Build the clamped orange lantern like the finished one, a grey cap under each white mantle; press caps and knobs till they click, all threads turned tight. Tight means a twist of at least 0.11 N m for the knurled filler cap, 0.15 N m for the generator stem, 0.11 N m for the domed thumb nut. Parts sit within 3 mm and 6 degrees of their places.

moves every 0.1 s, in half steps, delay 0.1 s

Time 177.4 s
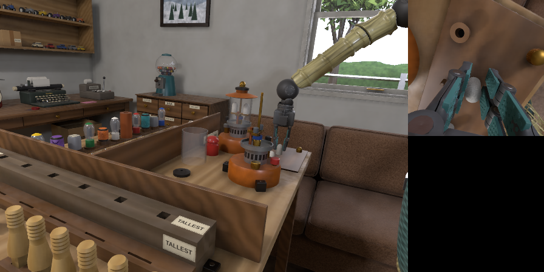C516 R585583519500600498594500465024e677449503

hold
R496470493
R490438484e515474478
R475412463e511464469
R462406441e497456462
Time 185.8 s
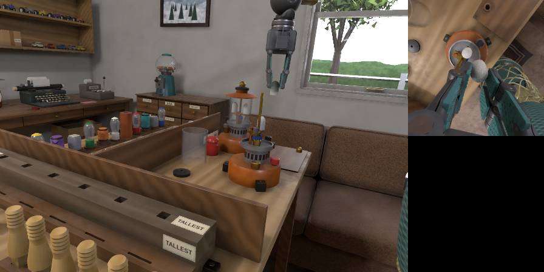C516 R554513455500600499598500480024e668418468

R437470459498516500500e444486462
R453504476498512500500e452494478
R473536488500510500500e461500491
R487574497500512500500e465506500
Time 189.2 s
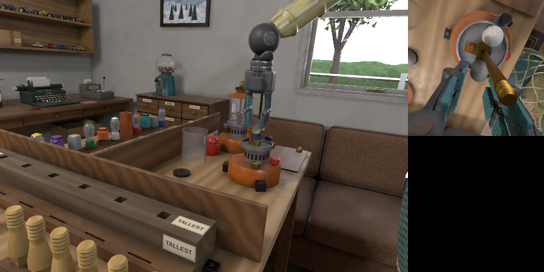C516 R541542447500600499590499457034e641418459

R471446507500500500519e501498498
R443464520e472508503
R419482533500498500537e443522511
R405500549500490500500e428540525
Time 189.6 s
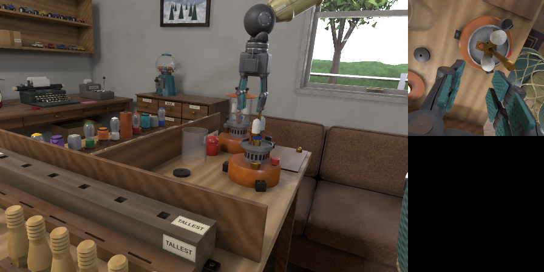C516 R535531449500600499590500457053e641417459

R401514560500478500525e423554539
R405524569500458500500e427566556
R413530576500438502528e434578569
R421536582500426502500e443586573
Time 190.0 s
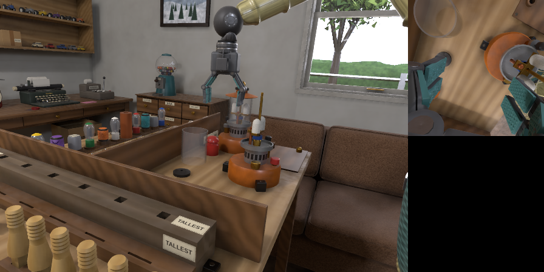C516 R514532461501600499596499473093e625428467

R429542584500420502500e449590572
R442552584500422502500e456590566
R454562576500428502500e464584558
R472570554500440502500e474570545
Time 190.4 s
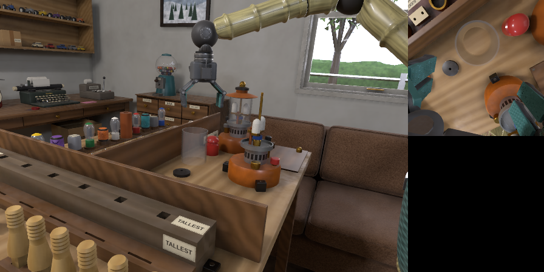C516 R499541479501600499596499529112e613448482

R486572530500452502500e483554533
R496560511502468501500e490536521
R500540502502484501500e495520514
R502518500500494500500
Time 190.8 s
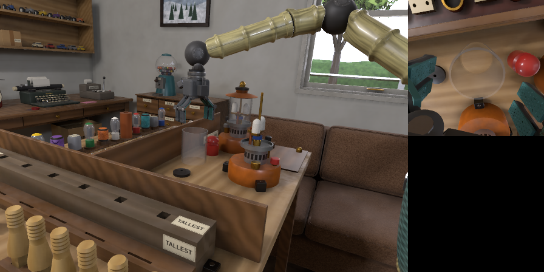C516 R495556487501600499579500561112e608460489

R502506500500498500500
hold
R500500498
R500504498
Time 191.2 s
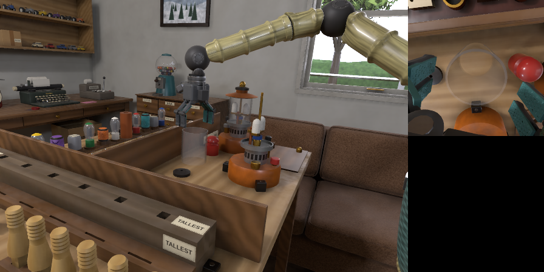C516 R495558487501600499577500564112e608462490

R500524500
R502542500
R502544500
R500530500
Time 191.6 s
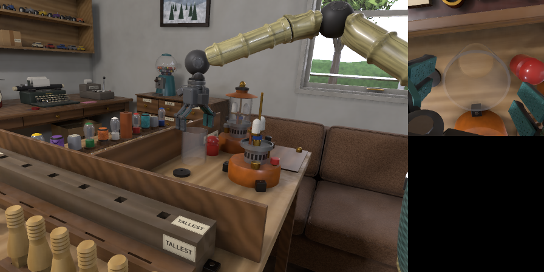C516 R495563487501600499577500563112e607463491

R500514498
hold
R500500500
R500498500500500500480
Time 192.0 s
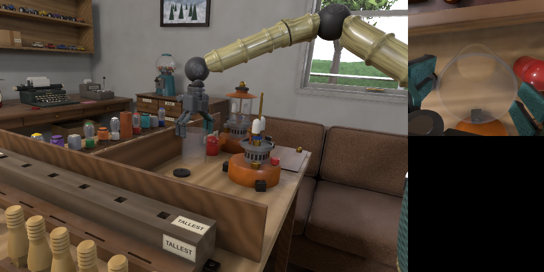C516 R495568487501600499577500563112e606464491

R500500500
hold
hold
hold
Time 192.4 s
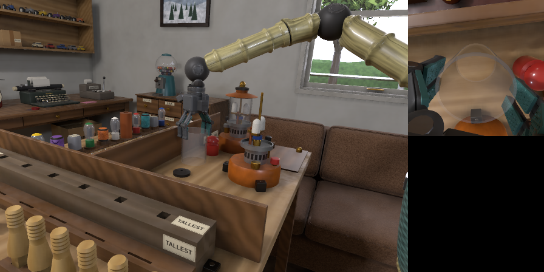C516 R495567487501600499577499563094e606464491

R500500500500500500497
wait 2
R501470498e510490500
R507436494e521474495
R518400488e537454489
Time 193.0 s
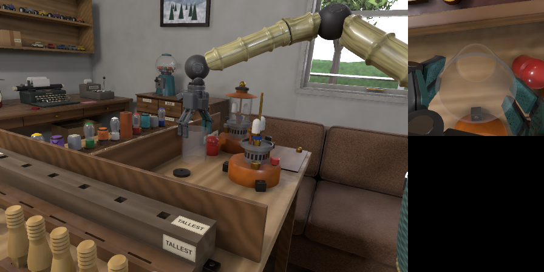C516 R495564487502600499577499563094e606464491

R528382481e546442487
R536378477e552438486
R543380473e558438484
R548384470e561442481
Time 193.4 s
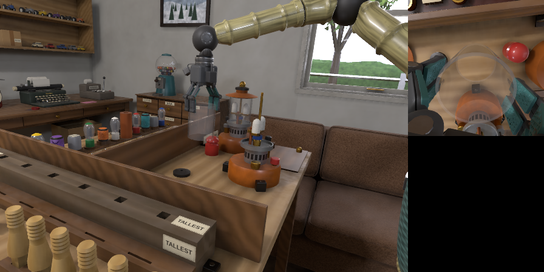C516 R502540483501600499577500563094e616452488

R553386465e563444481
R557390462e566446483
R561392461e567448480
R569396459e571452479
